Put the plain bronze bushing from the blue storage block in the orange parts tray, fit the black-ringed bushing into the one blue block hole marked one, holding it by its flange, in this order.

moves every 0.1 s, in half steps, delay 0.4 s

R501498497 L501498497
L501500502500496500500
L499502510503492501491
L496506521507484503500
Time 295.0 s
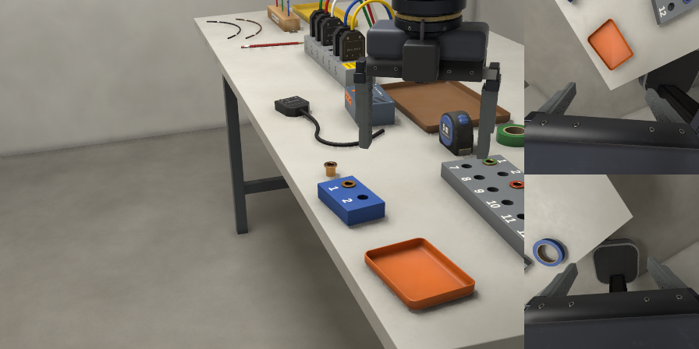C525 R694553426500600500594500465110e719474355 L540569414500600500593500464110e586470365

L494510534509474504494
L492514542509468504500
L492516545509466504493
L493516546510464506500
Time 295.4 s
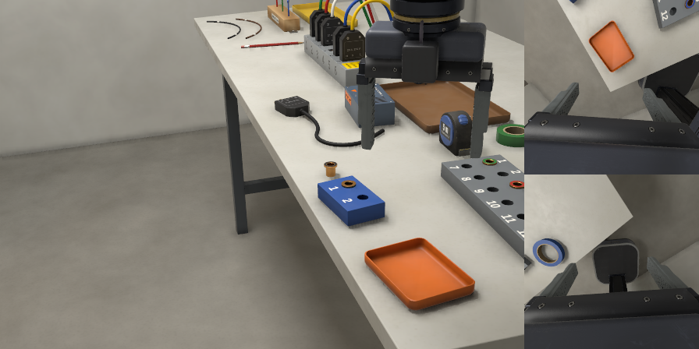C525 R693553426500600500594500465110e719474355 L540570416499600501595501470101e585471366

L491516547512464504494
L490516546512464504500
L490516546510464506493
L492516545510466506500
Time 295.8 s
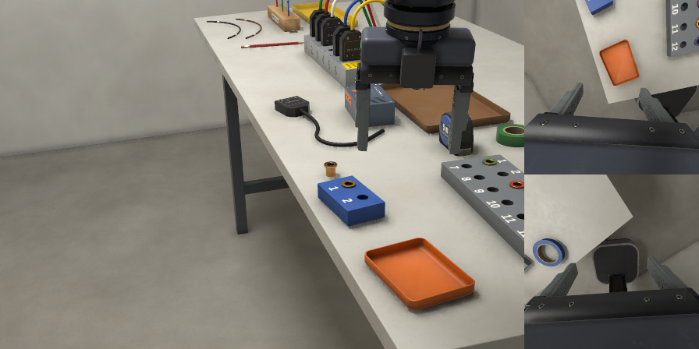C525 R693553426500600500594500465110e719474355 L538574426495600507600505495088e582473370

L492514545510466506494
L491514543511466503500
L491514543511464503493
L491514540510464506500
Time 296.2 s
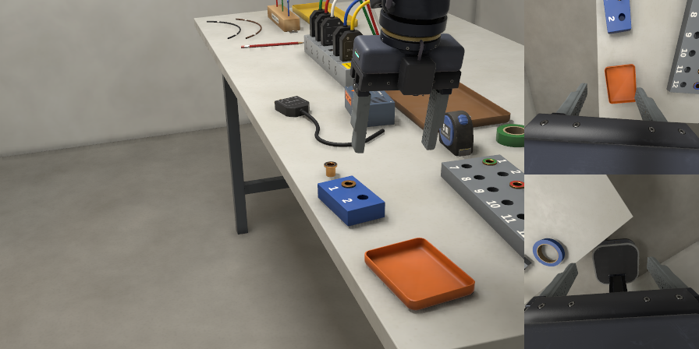C525 R693553426500600500594500465110e719474355 L536577435490599512598508518075e580475374

L493514539510464506493
L491512536510464506500
L492512533512464504494
L493512532512466504500
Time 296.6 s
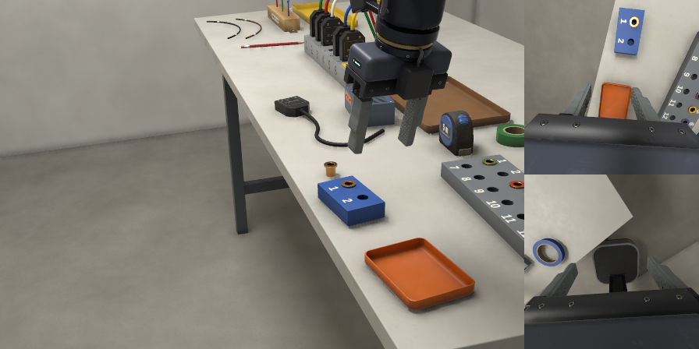C525 R693553426500600500594500465110e719474355 L534581445484597516590508543062e578478380

L492512530510466506493
L492512530510464506500
L494510529510464506493
L494510525509464504500
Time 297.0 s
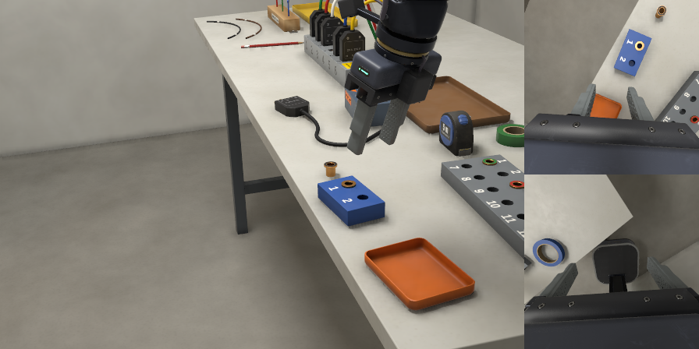C525 R693553426500600500594500465110e719474355 L531584453475595518574507567049e578481388

L493510523509466504497
L492516533509468504500
L491524547509476504500
L489538563505486501500
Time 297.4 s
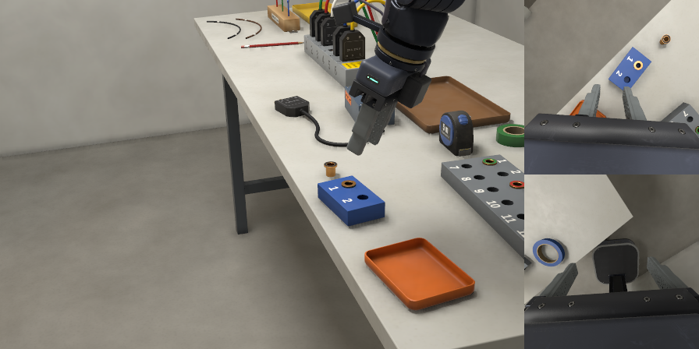C525 R694553426500600500594500465110e719474355 L530587459468593517557504582035e580484394

L487548575e486570562
L489548567e484570556
L493536544501500502500e491550536
L497520523
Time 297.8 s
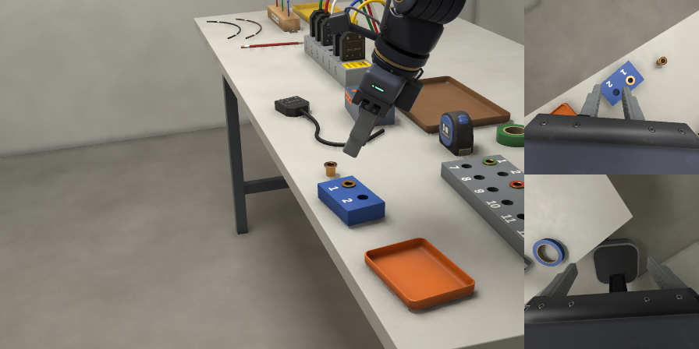C525 R694553426500600500594500465110e719474355 L528591468463592516539500592032e582489403

hold
hold
hold
hold
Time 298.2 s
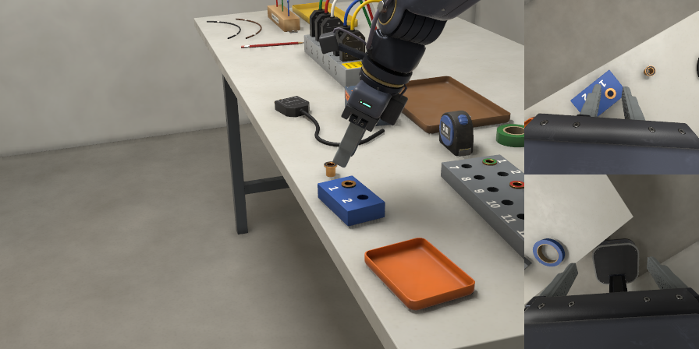C525 R693553426500600500594500465110e719474355 L526601480462591515537500593032e580502414

hold
hold
L502494496
hold
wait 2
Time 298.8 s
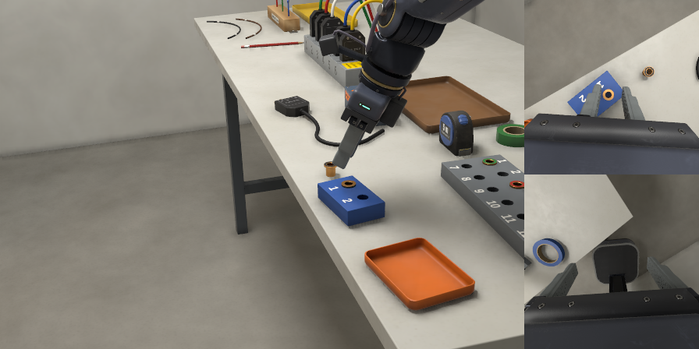C525 R694553426500600500594500465110e719474355 L526601481462591515538500593032e580503415

L501514495
L500528493
L502536492
L501530495
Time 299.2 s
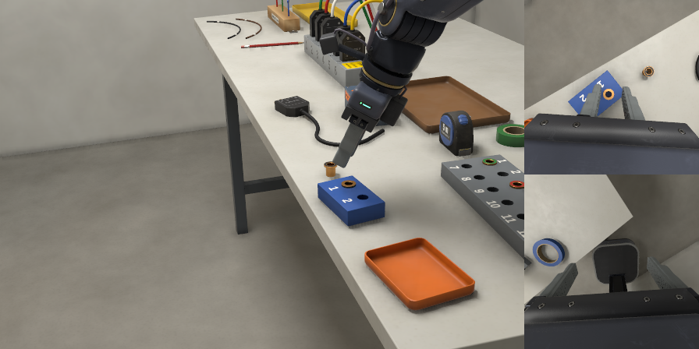C525 R694553426500600500594500465110e719474355 L526600481462591516538500593032e580503414

L501524495
L500516496
L501508497
hold
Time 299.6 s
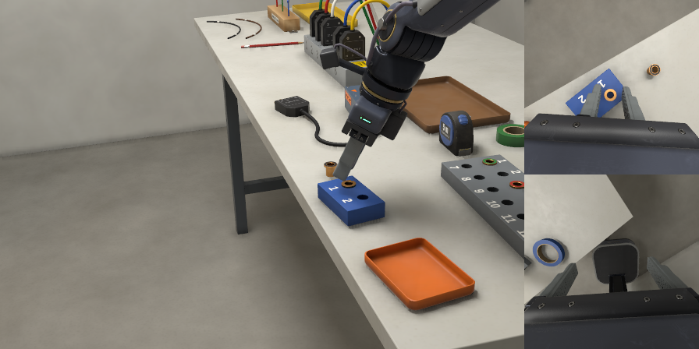C525 R693553426500600500594500465110e719474355 L526606480462591515538500593032e579505416

hold
hold
L501498497500500500468
hold
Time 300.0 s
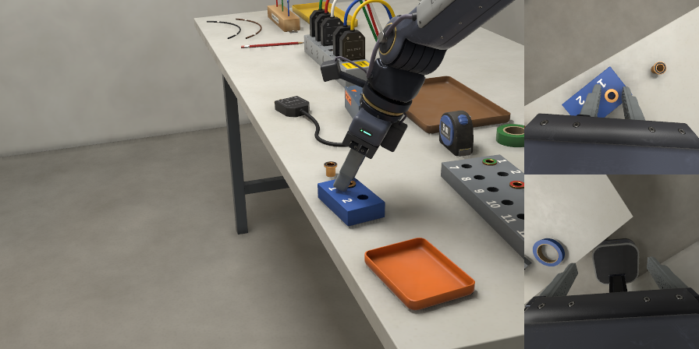C525 R694553426500600500594500465110e719474355 L526610480462591515538500593032e579507417

hold
hold
L502498499
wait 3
L502488499
L502478499
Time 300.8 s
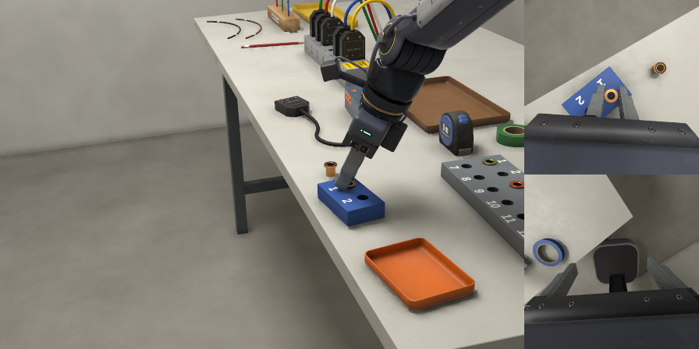C525 R693553426500600500594500465110e719474355 L526610479462591515538500593021e579507417

L501468497
L502466496
L504460491
L507460480
L514462450
L523470421
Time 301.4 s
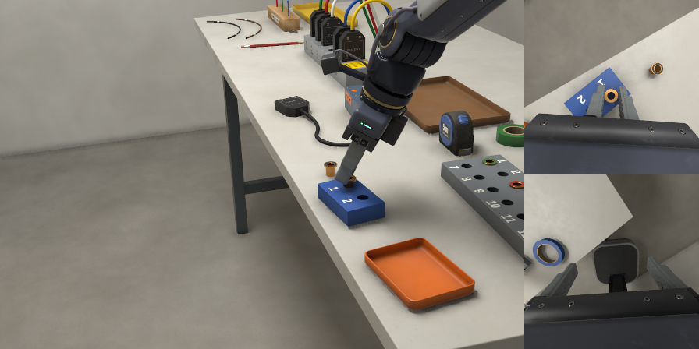C525 R693553426500600500594500465110e719474355 L526606480462591515538500593021e580505416

L530480403
L533490394
L534496393
L534500396
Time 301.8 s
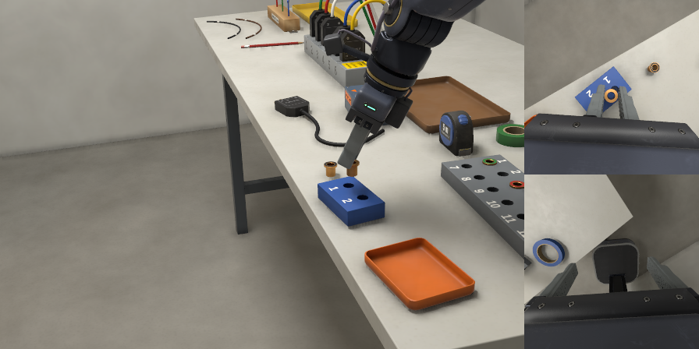C525 R693553426500600500594500465110e719474355 L527599475462591516538500593021e581498411

L533502394
L531506395
L529520404
L527534421
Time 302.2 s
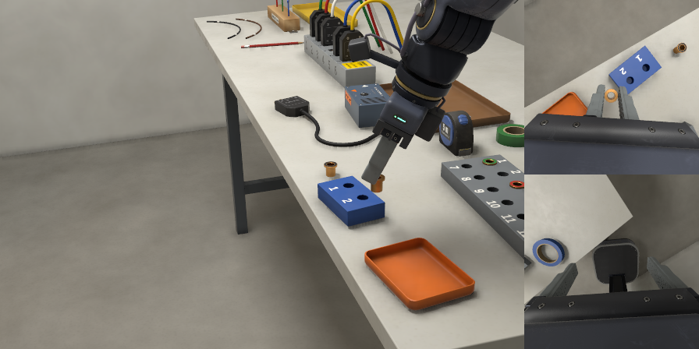C525 R694553426500600500594500465110e719474355 L534597454462591516538500593021e585485400

L518540448
L507534477
L501522490
hold
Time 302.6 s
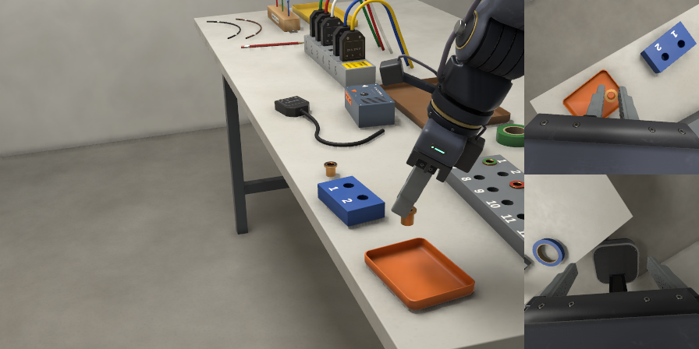C525 R694553426500600500594500465110e719474355 L540599434462591516538499593021e590479393

hold
hold
L502512499
L502524499
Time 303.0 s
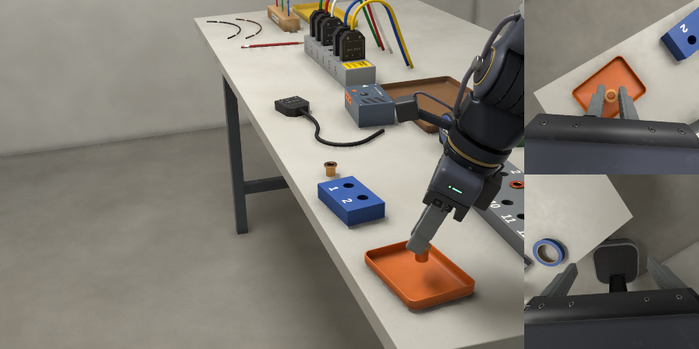C525 R693553426500600500594500465110e719474355 L542606427462591515538500593021e593482399

L501526497
L501518497
hold
hold
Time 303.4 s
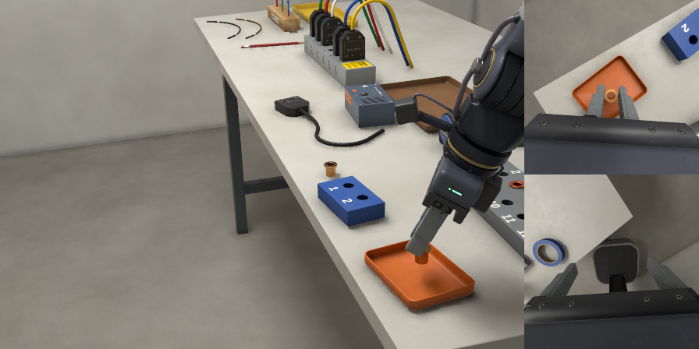C525 R694553426500600500594500465110e719474355 L542607427462591515538500593021e593483400

hold
hold
L502500499500500500511
hold
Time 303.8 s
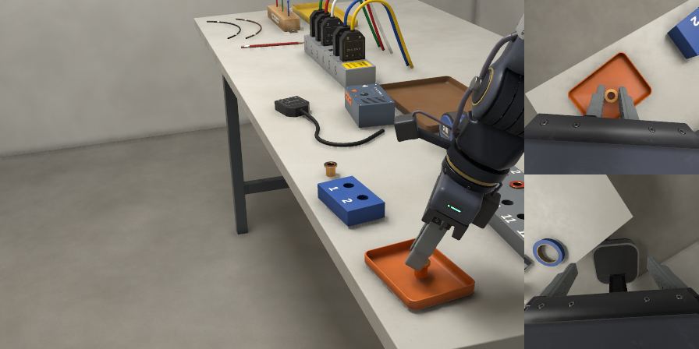C525 R694553426500600500594500465110e719474355 L542611427462591515537500593021e594486405

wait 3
L501498497
hold
hold
L501482497
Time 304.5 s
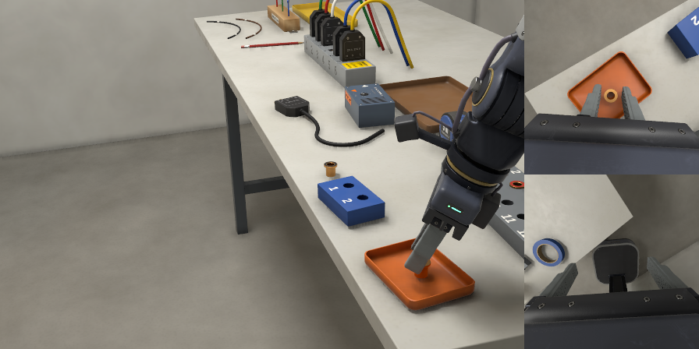C525 R693553426500600500594500465110e719474355 L542611427462591515537500593032e594486406

L499468505
L493458527
L484458556
L478468581e459502482
L473482595e461520509
L472492601
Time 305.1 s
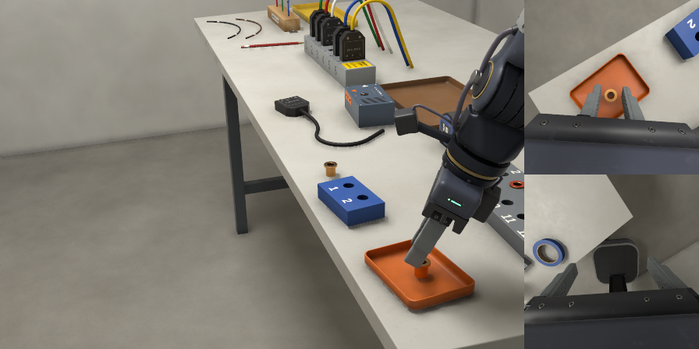C525 R694553426500600500594500465110e719474355 L542608427462591515538500593032e593484402

L473496602
L472496605
L473498602
L472498601
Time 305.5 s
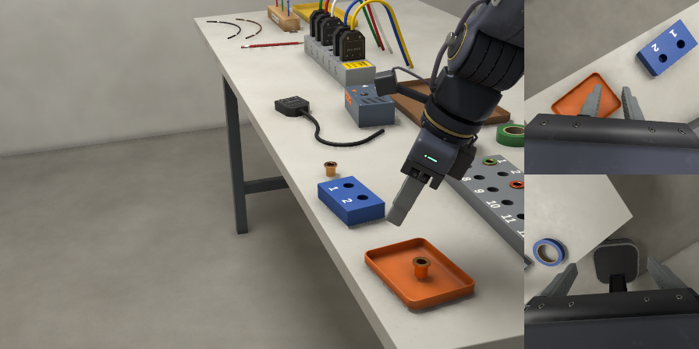C525 R693553426500600500594500465110e719474355 L538602443462591515537500593032e586484399

L471498604
L472496605
L473498602
L473500595
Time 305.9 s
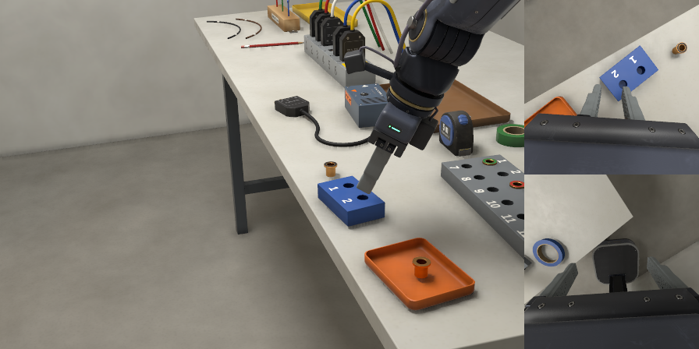C525 R693553426500600500594500465110e719474355 L532602465462591515537500593032e582493407

L474502593
L481506570
L489510544
L493506523
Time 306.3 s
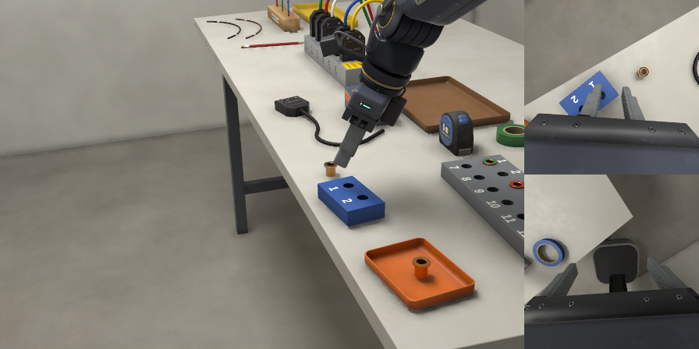C525 R693553426500600500594500465110e719474355 L526602487463592515537500593032e578508418

hold
hold
hold
L503508498
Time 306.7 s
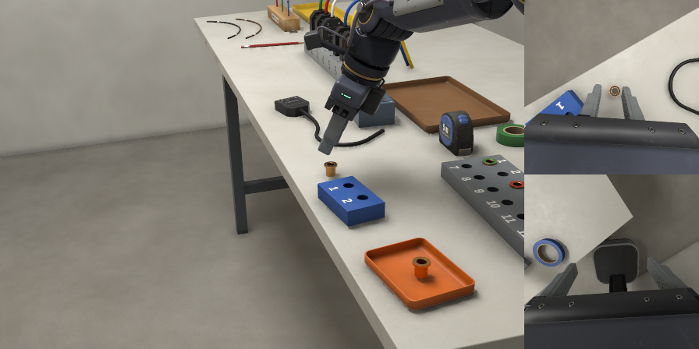C525 R693553426500600500594500465110e719474355 L522604502463592515537500593032e576527425

L503520498
L502526496
L501522497
L501518497
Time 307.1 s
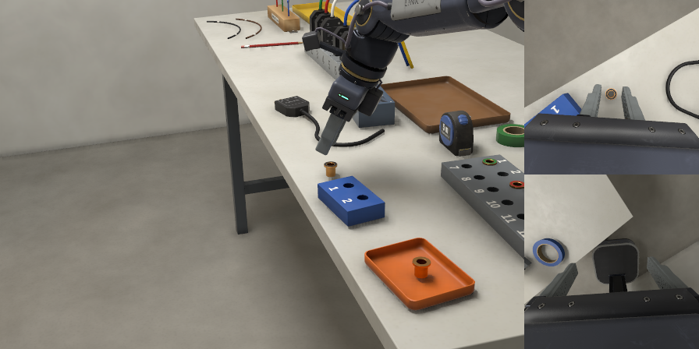C525 R694553426500600500594500465110e719474354 L521605503462591515537500593032e576530426

L502514499
hold
hold
hold
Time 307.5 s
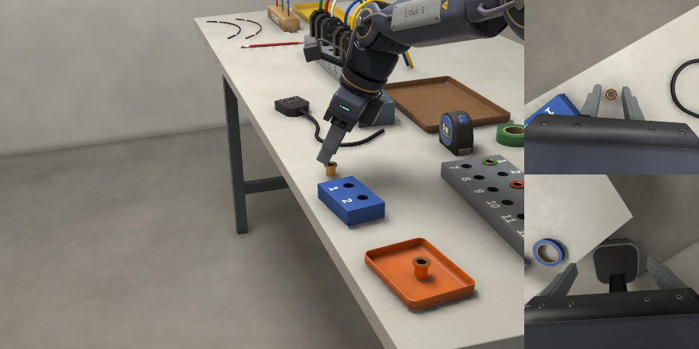C525 R693553426500600500594500465110e719474355 L521611503462591515537500593032e576533427

L502498496500500500468
hold
hold
L501496497
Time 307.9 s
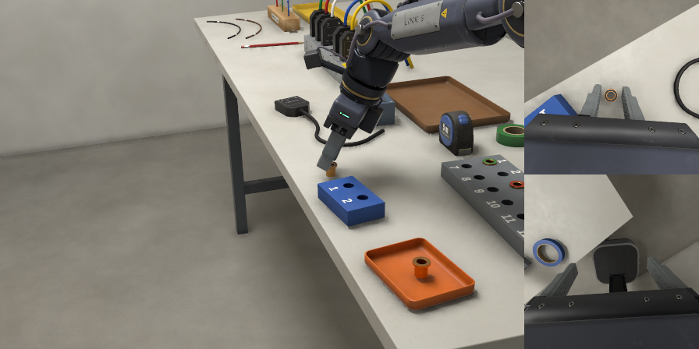C525 R694553426500600500594500465110e719474355 L521612503462591515537500593032e576534427

hold
hold
hold
hold
L501484497
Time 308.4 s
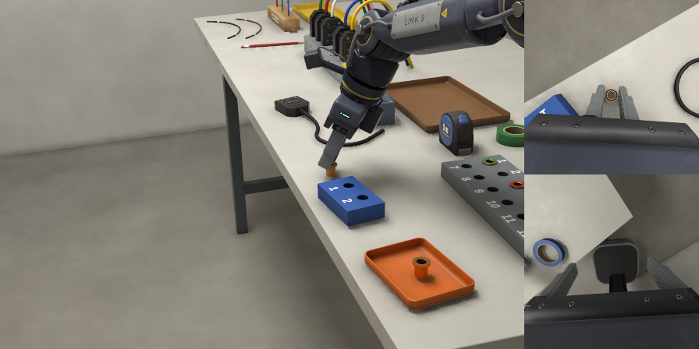C525 R694553426500600500594500465110e719474355 L521612503462591515537500593021e576534427

L501468495
L503448486
L507440473
L512448446
L517468423
L518484410
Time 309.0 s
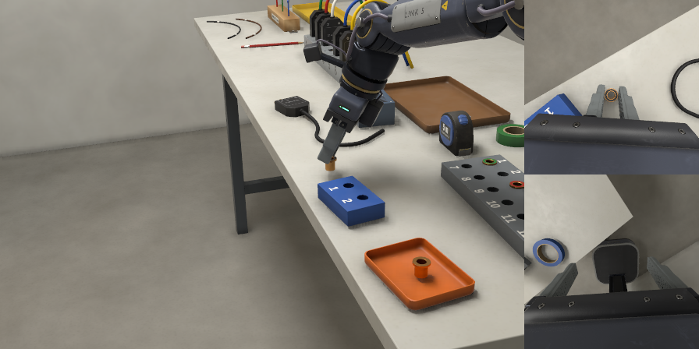C525 R693553426500600500594500465110e719474355 L521607502462591515537500593021e577529426

L518498413
L514510433
L509514460
hold
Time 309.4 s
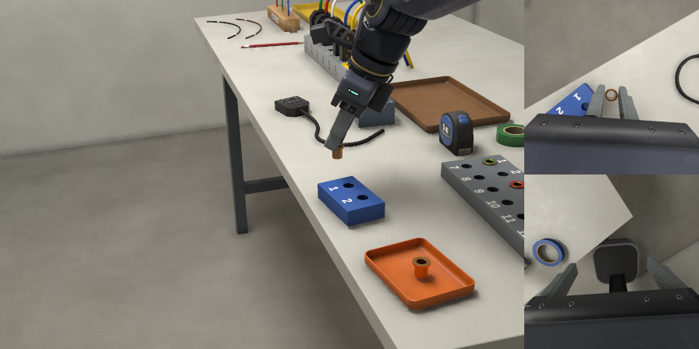C525 R694553426500600500594500465110e719474355 L524600491462591516538500593021e578513420

L501500495
L502498496
hold
L501500497
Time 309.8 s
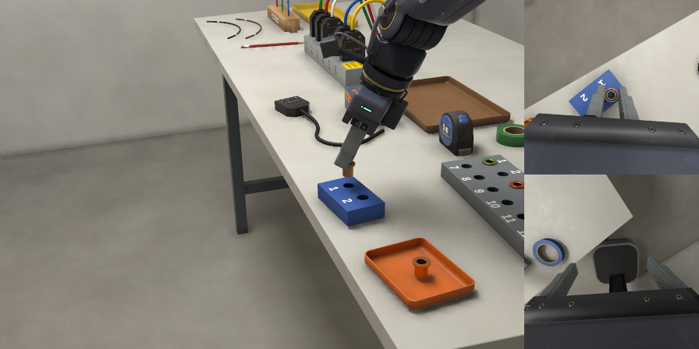C525 R693553426500600500594500465110e719474355 L526602479462591515537500593021e579503414

L501508497
L501516497
L501516497
L502510499
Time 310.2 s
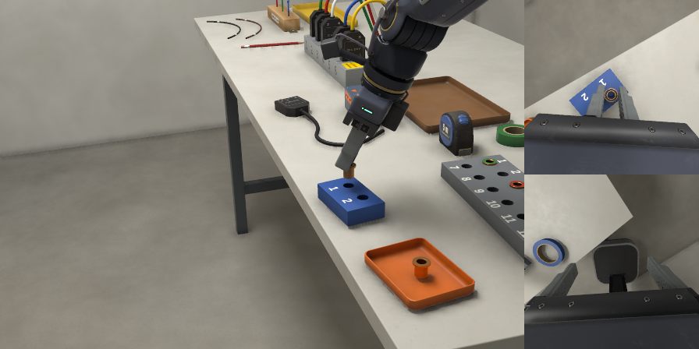C525 R693553426500600500594500465110e719474355 L526602479462591515537500593021e579503414

L502506499
L501506497e493506500
hold
L501500497
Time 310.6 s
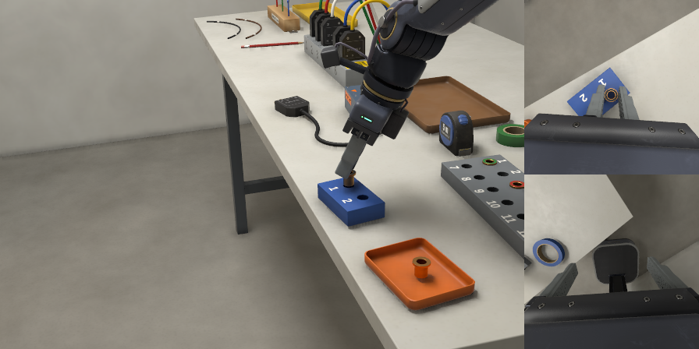C525 R693553426500600500594500465110e719474355 L526605479462591515537500593021e579504415

hold
hold
L502502499
L502508499
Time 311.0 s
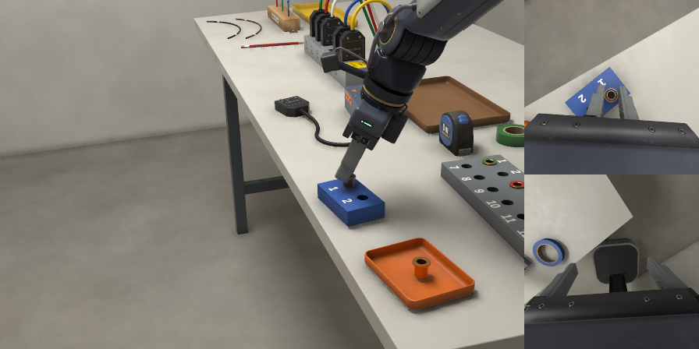C525 R693553426500600500594500465110e719474355 L526606479462591515537500593021e578505415

L501512497
L501512497
L501508497
L501506497
hold
